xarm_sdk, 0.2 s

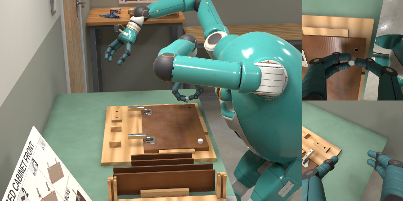R 509 -389 984, 59 28 -76, 43 -90 0, 70, tips 0 -44 144, 12 44 145, -12 43 145. L 256 -137 865, 1 0 -100, -99 16 -1, 9, tips 0 14 129, 12 -11 130, -12 -13 130. Base. Camera 756 1678 1585, -18 -92 -36, -98 20 -3
right.set_servo_cartesian([508.7, -388.6, 984.3, -179.8, -40.7, 25.3])
right.set_gripper_position(473)
right.move_thumb(0.0, -43.9, 144.3)
right.move_index(11.5, 43.6, 145.2)
right.move_middle(-11.5, 43.3, 145.2)
left.set_servo_cartesian([255.7, -137.0, 865.0, -179.6, -0.2, -99.3])
left.set_gripper_position(60)
left.move_thumb(0.0, 13.9, 128.6)
left.move_index(11.5, -11.1, 130.4)
left.move_middle(-11.5, -13.1, 130.4)
base.move(0.0, 0.0, 0.0)

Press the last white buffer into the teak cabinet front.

right.set_servo_cartesian([508.9, -388.5, 984.2, -179.9, -40.7, 25.3])
right.set_gripper_position(472)
right.move_thumb(0.0, -43.5, 143.7)
right.move_index(11.5, 43.3, 145.2)
right.move_middle(-11.5, 43.5, 145.2)
left.set_servo_cartesian([244.0, -135.3, 854.2, -179.9, -0.2, -99.3])
left.set_gripper_position(0)
left.move_thumb(0.0, 10.5, 126.7)
left.move_index(11.5, -7.1, 128.5)
left.move_middle(-11.5, -8.4, 128.1)
base.move(0.1, 0.1, 0.0)
